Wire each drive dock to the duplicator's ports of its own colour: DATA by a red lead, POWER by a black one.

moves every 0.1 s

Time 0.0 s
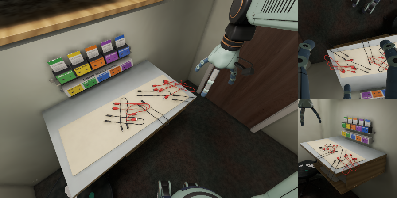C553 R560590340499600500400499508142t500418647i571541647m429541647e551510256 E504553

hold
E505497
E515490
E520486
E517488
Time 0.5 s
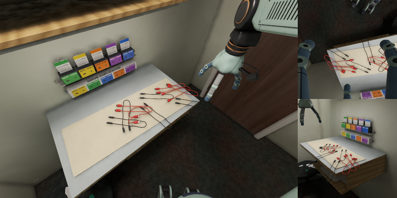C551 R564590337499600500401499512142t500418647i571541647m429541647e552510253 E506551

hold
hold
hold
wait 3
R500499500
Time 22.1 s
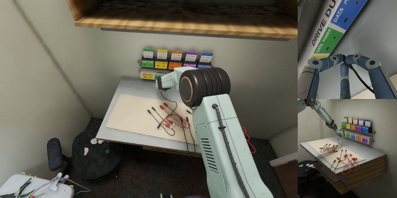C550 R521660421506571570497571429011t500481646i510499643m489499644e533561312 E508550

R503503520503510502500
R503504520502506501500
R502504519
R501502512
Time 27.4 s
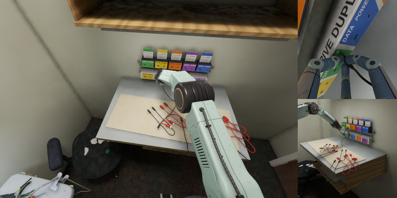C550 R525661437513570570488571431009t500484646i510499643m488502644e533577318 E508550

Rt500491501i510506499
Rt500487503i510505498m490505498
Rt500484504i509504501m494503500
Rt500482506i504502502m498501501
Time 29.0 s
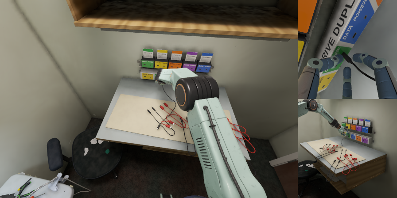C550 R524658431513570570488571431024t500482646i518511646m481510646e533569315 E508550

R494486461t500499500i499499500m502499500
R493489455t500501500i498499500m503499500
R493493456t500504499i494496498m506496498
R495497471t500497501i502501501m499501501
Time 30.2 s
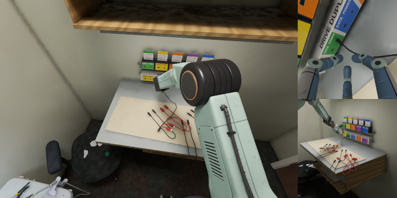C550 R521652411513571570488571430022t500481646i517510646m484509646e531550305 E508550

hold
hold
hold
hold
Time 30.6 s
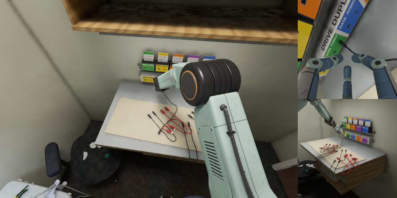C550 R521652411513571570488571430022t500481646i517510646m484509646e531550306 E508550

hold
hold
hold
R502500491497495500500t500498500i502501500m497501500
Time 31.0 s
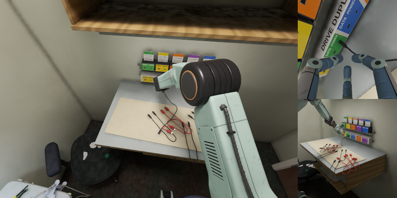C550 R521653411513571570488571430022t500481646i517510646m484509646e531550305 E508550

R503502485493490500500
R505502482493488500500
R505502480494487501500
R504503478494486501500
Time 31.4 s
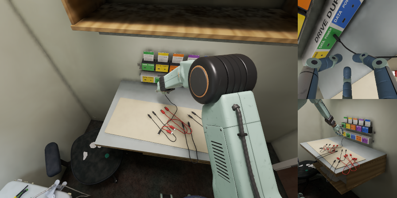C550 R522653403501577564500564423026t500479646i518511646m481510646e536545302 E508550

R505503478495486502500
R506505475495485503500
R507506470496482503500
R507505469498482504500
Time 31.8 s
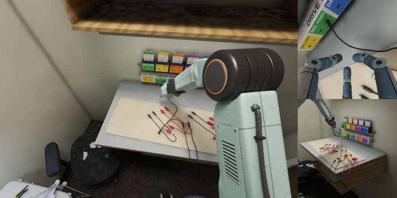C550 R524655392485581557516559421027t500479646i518511646m481510646e542540299 E508550

R507505469500483505500
R506507470502484505500
R506510469503485505500
R506512469506486505500
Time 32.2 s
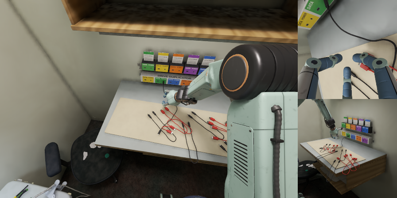C550 R526658379466577554530563429027t500479646i519511646m481510646e549537297 E508550

R506515470508487504500
R505519472510489503500
R504522475511491502500
R504522479509494500500
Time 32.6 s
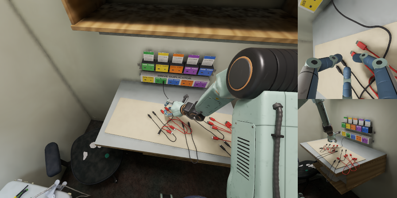C550 R528665367453567558538574444027t500479646i519511646m481510646e556542300 E508550

R504519484506497499500
R502512490
R500505497501499500500
hold
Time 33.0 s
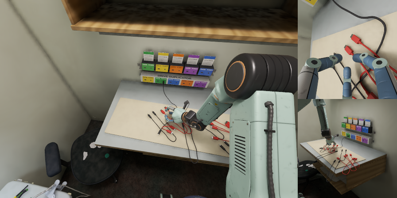C550 R529670363452564560540577450027t500479646i519511646m481510646e557546304 E508550

R500500500
R499500501
R495502507500501500500
R490504513
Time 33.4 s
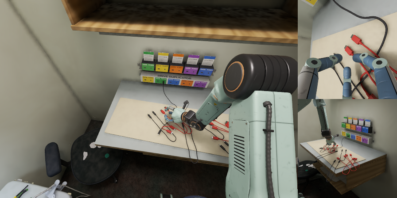C550 R528671364452564560540577450027t500479646i519511646m481510646e557547304 E508550

R489506515
R490508514
R493509510500501500500
R495510506
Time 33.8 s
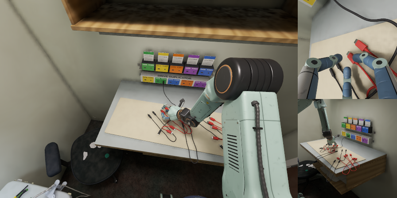C550 R524674370453564560539577449027t500479646i519511646m481510646e554550307 E508550

R498509503
R500508501
R500507500
R500506500
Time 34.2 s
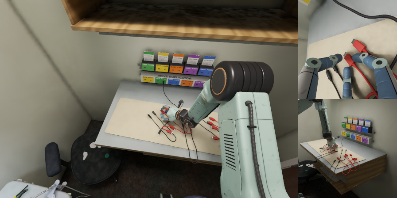C550 R523678370453564561539577449027t500479646i519511646m481510646e553554309 E508550

R500503500
Ri500501501
Ri500502501m500502501
Rm500503501
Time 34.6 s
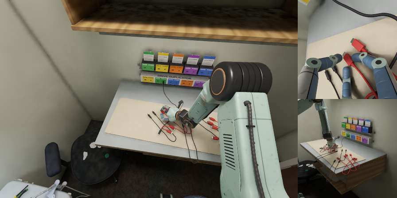C550 R523678370453564561539577449025t500479646i518509646m481509646e553554309 E508550

Ri500503501
Rt500504501i496500501m504500501
Rt500504500
Rt500505500i495499500m505499500
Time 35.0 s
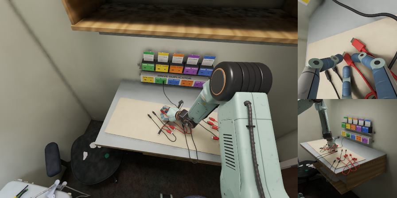C550 R523678370453564561539577449021t500482647i517508647m483508647e553554309 E508550

Rt500506500i494498500m506499500
Rt500505498i492497497m508497497
Rt500514492i480490487m520491488
Rt500520487i471485478m529486478
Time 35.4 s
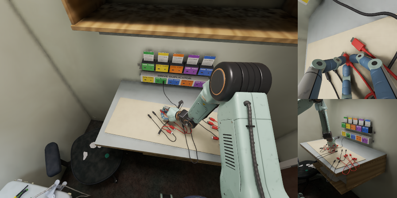C550 R523678370453564561539577449009t500491644i513504646m486504646e553554309 E508550

Rt500514491i474488481m526488481
Rt500509494i473490481m527490481
Ri472490480
Rt500509494i471490479m528490480
hold
R500498500m529490480
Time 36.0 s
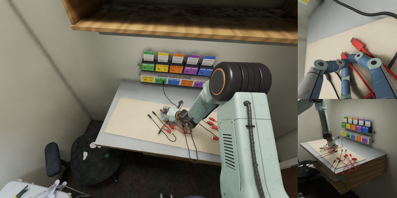C550 R523678370453564561539577449004t500496640i513502645m487502645e553554309 E508550

R500495500m529490479
R500491500
R500488500
R500485500i470490478
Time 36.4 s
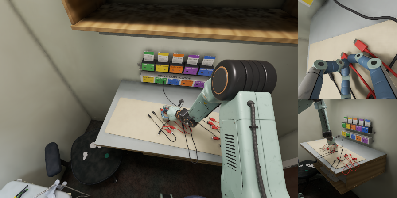C550 R523675370453564561539577449004t500496640i513502645m487502645e553551308 E508550

R500483500
R500482500
R500485500m530490479
R500492500
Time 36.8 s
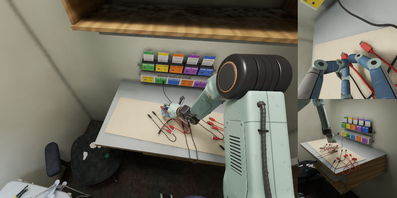C550 R523668370453564561539577449004t500496640i513502645m487502645e553546304 E508550

hold
Rm530491479
Rt500509495
R498497502499500500500i469491478
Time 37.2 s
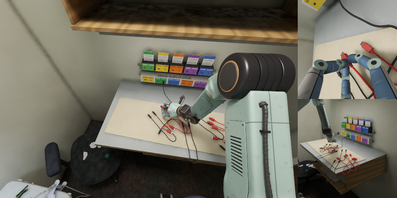C550 R523667370453564561539577449004t500496641i513502645m487503645e553545303 E508550

R493489508495502500500t500508495
R486481515492504499500i470491478
R479480522490506498500t500507496i470491479m529492480
R475484526490508497500
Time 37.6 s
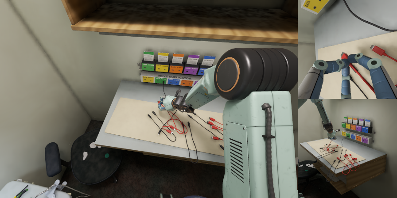C550 R517660378458572555536569437004t500496641i513502645m487503645e548540300 E508550

R472490529491510495500i470492480
R471494530494512494500t500506496i471492480m529492481
R471497530497514494500m528493481
R473498526499515495500
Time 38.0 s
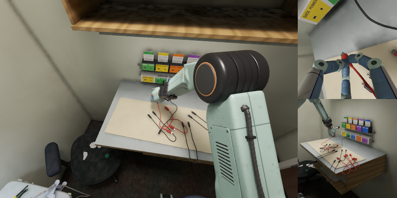C550 R505658390474579555529561426004t500496641i513502645m487503645e537542300 E508550

R477499523500514496500t500506497
R480498521502513497500i470492480m529493481
R480498521503512498500i470492479
R479498522505513498500i470493480
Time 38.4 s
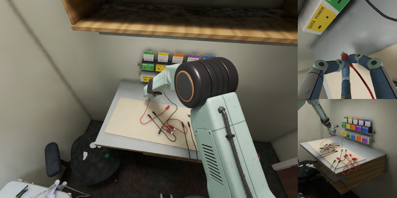C550 R496658399489579561517562423004t500496641i513502645m487503645e527548302 E508550

R479500524507515498500t500505497i471493481m528493482
R481501524508516499500i472494482m527494483
R484501524510515500500t500504498
R488502523511514501500t500503498
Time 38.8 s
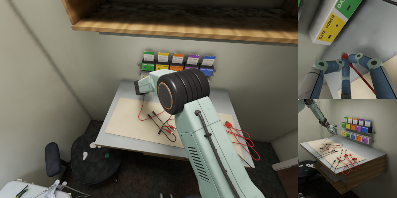C550 R489658410505571571501571429004t500496641i513503645m487503645e518558305 E508550

R492503522511513502500i473494482
R496504523510511502500
R498505524508508501500i472494481
R500505524504504501500t500504498i471493480m529494481
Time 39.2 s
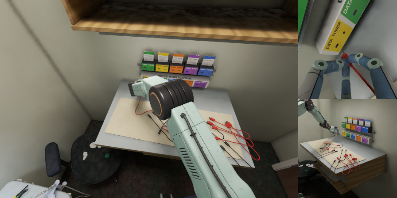C550 R488660420514562577490579439004t500496641i513503645m487503645e513569309 E508550

R502504521i470493480m529493481
R502502513501500500500
R501501504i471493481m528494482
hold
